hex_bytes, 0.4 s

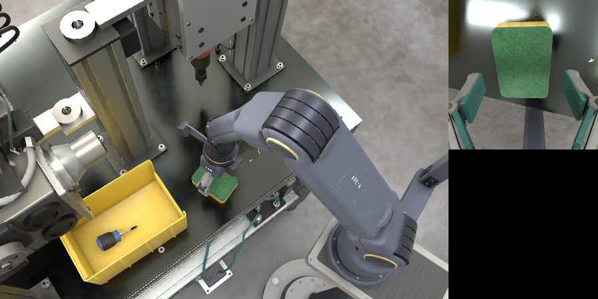R 7 951 319, -4 100 -6, 58 7 81, 84. Camera 1008, 2 93 37, 100 -3 0

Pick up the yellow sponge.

8007F5988800800800203
